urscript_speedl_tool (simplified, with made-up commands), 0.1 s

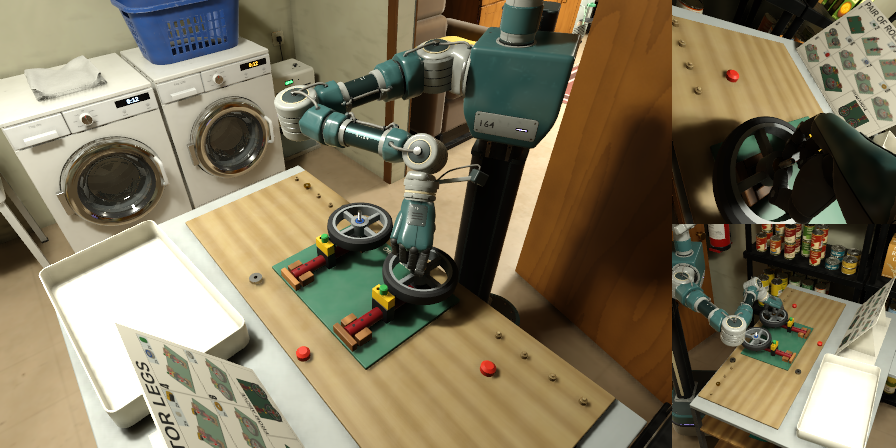R 135 617 600, 0 100 0, -26 0 -96, 7, tips 18 31 107, 19 60 109, 7 45 63, -10 43 56, -22 42 51. Base. Camera 703, -3 64 77, 100 5 0

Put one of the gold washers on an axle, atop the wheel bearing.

speedl(in_tool([-0.006, -0.001, -0.067, 0.00, 0.00, 0.00]), a=5)
rq_move(227)
set_thumb([-0.005, -0.023, 0.000])
set_index([-0.006, 0.032, 0.001])
set_middle([0.000, -0.001, 0.013])
set_ring([0.000, 0.000, 0.000])
set_little([0.000, 0.000, 0.000])
set_base([0.000, 0.000, 0.00])
